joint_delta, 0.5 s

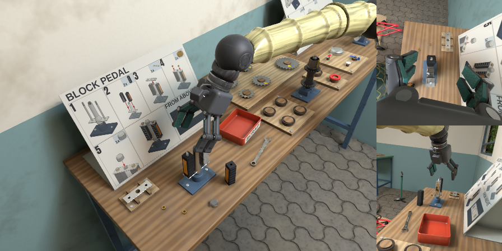R joints 123 57 70 112 109 59 -1, 740 -189 161, 34 42 -84, 79 -62 1, 97. Torso joints 485. Camera 525 294 667, 31 -68 -66, -93 -37 -6

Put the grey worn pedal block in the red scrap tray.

R454540508508560512313500
